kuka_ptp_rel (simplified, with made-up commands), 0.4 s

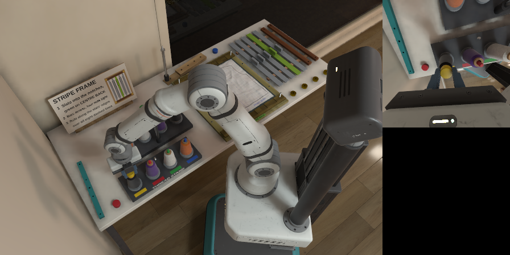R joints -5 23 113 0 44 62, 533 43 930, 0 0 -100, -83 -55 0, 28. Torso joints 468. Base. Camera 213 562 1998, 9 -57 -82, -99 -10 -4

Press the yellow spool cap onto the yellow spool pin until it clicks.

PTP_REL {A1 0.06, A2 0.75, A3 -0.16, A4 0.19, A5 -0.17, A6 -0.19}
GRIP(0.0)
